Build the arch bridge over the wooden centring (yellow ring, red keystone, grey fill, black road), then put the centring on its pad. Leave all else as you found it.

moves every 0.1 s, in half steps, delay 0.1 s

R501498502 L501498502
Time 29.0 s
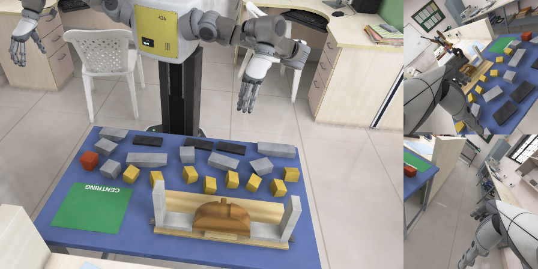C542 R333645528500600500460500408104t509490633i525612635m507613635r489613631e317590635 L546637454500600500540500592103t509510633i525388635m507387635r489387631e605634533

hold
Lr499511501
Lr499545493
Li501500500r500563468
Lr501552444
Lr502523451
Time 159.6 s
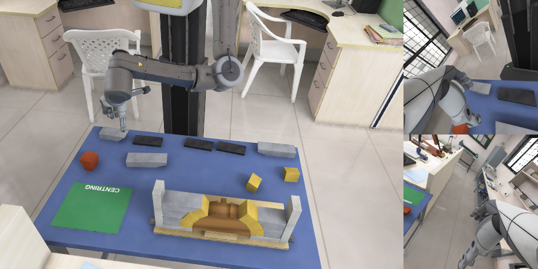C542 R339577497500600500460500408104t509490633i525612635m507613635r489613631e324522604 L434664451500600500553500415069t512492634i525406636m507407636r489456571e524620462

L457544563500558500500
L460552559500558500500
L464558554500556500500
L473560542500548500500e422486509
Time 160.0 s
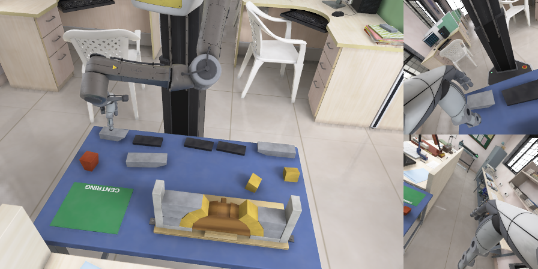C542 R339577497500600500460500408104t509490633i525612635m507613635r489613631e324522604 L424674465500600500512500401069t512492634i525406636m507407636r489456571e506619463

L481558531500538500500e435482506
L493546516498524501500
L498530505498512501500
L503512501
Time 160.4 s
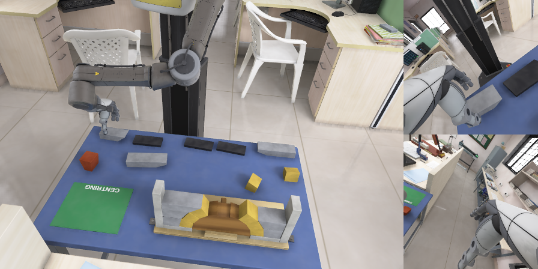C542 R339577497500600500460500408104t509490633i525612635m507613635r489613631e324522604 L419686471500600500482500402069t512492634i525406636m507407636r489456571e493616465

hold
hold
hold
L501506502t500499500m500502500
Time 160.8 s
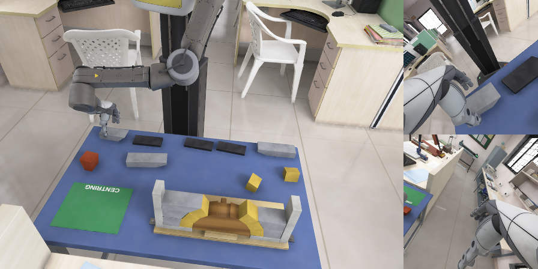C542 R340577497500600500460500408104t509490633i525612635m507613635r489613631e324522604 L419688471500600500481500402069t512492634i525406636m507407636r489456571e492617465

L501514502t501495500i500503500m500505500
L504524503t501492500i500507500m500509500
L503530501t502490500i500510500m500510500
L503526501t502489500i500510500m500511500
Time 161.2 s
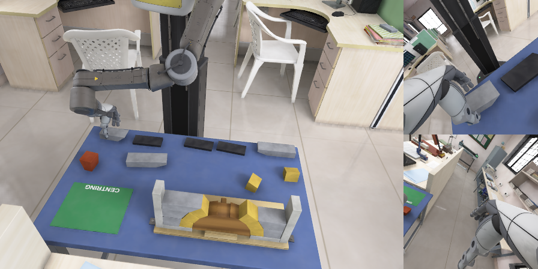C542 R339577497500600500460500408104t509490633i525612635m507613635r489613631e324522604 L419692472500600500481500402057t513486634i525411636m507414636r489456571e491617466

L503516501t502490500i500510500m500506500
L504506503501500502500t500502500i500506500m500501500
Lt500501499i500502499m500502499
L503500501t501491498i500504498m499506498r500500499
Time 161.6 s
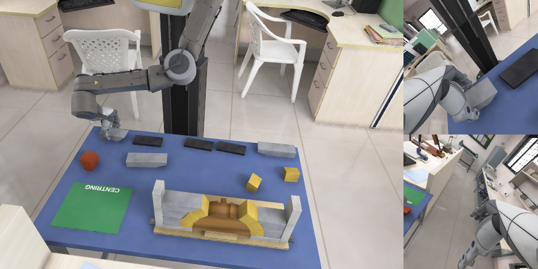C542 R339577497500600500460500408104t509490633i525612635m507613635r489613631e324522604 L419695472500600500481500402046t513482634i525420636m507419636r489456571e490618468

Lt502480496i500507498m499509497r500500497
Lt502475495i499511498m499511497
Lt502477495r500500497
L504496503t502477495m500512497r500500497
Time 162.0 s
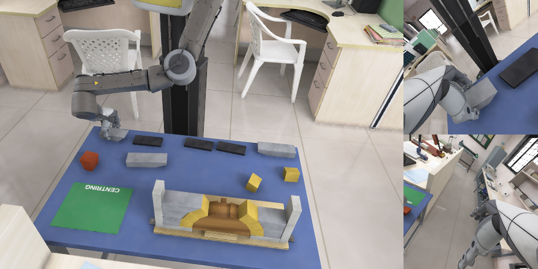C542 R339577497500600500460500408104t509490633i525612635m507613635r489613631e324522604 L419696471500600500481500402042t514479634i526421635m507421635r489456568e490618468

L504488503t502477495r500500497
L503476501500498500500t502477495m500511497r500499497
L501452502500494500500t502477495r500499497
L505432497500488500500t502477495r500499497
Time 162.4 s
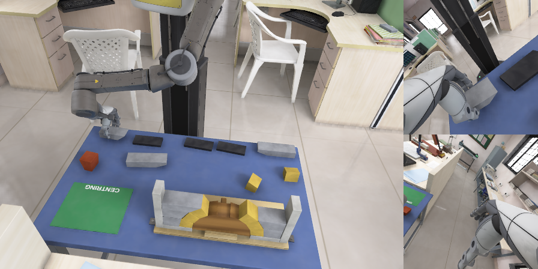C542 R339577497500600500460500408104t509490633i525612635m507613635r489613631e324522604 L419693472500600500482500402042t514479634i525421635m507421635r489456564e491618467

L524422485500472500500t502477495r500499497
L543422470500454500500t501477495
L561436453500446500500t501477495r500499498
L575450442502444499500t501477495r500499499
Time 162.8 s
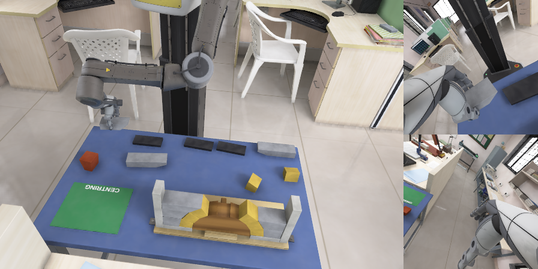C542 R339577497500600500460500408104t509490633i525612635m507613635r489613631e324522604 L424677467500600499507499400042t514479634i525421635m507421635r489455561e504617462

L580460438503444501500t501477495
L582466434500444500500t501477495
L582472434500446500500t501477495
L585474435500448500500t501477495
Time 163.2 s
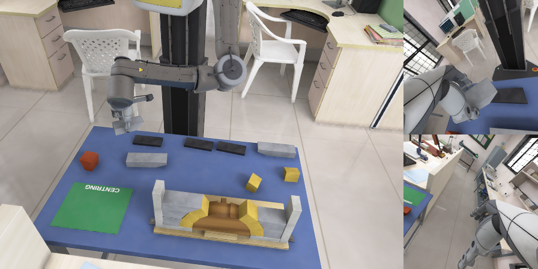C542 R340577497500600500460500408104t509490633i525612635m507613635r489613631e324522604 L441669453500600500547500412042t514479634i525421635m507421635r489454560e528618461

L585474435500448500500t501477495
L585476435500448500500t501477495
L586478432500448500500t501477495
L586478432500448500500t501477495
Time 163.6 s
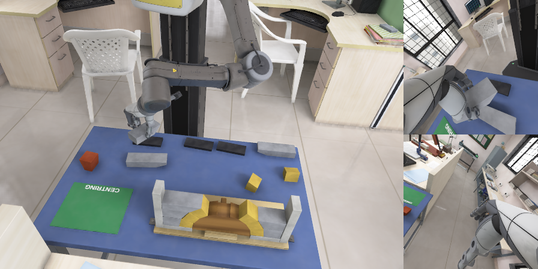C542 R340577497500600500460500408104t509490633i525612635m507613635r489613631e324522604 L459664438500600500578500437042t514479634i525421635m507421635r489454560e549616464

L586478432499448498500t501477495
L585480435499448498500t501477495
L585480435500448500500t501477495
L585480435500448500500t501477495
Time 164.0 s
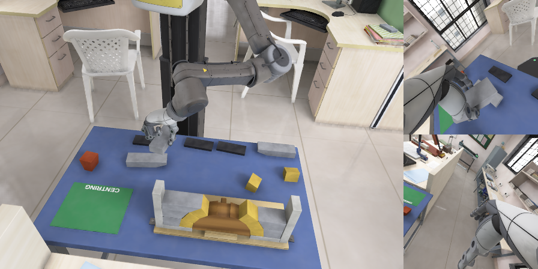C542 R340577497500600500460500408104t509490633i525612635m507613635r489613631e324522604 L477660424500600501596500472042t514479634i525421635m507421635r489454560e564612469

L584482433499448498500t501477495
L584484433497448499500t501477495
L586484432497448499500t501477495e531496524
L585484435500448500500t501477495
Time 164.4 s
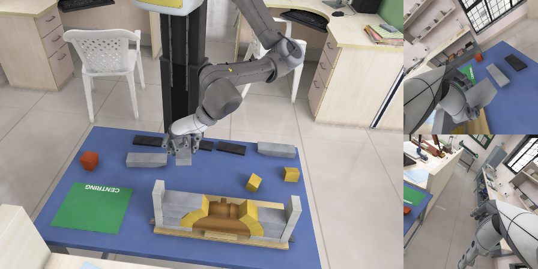C542 R340577497500600500460500408104t509490633i525612635m507613635r489613631e324522604 L495657409500600500599500511042t514479634i525421635m507421635r489454560e575609475

L585484435499446498500t501477495
L585484435499446498500t501477495
L585488435499446498500t501477495
L585490435499446498500t501477495
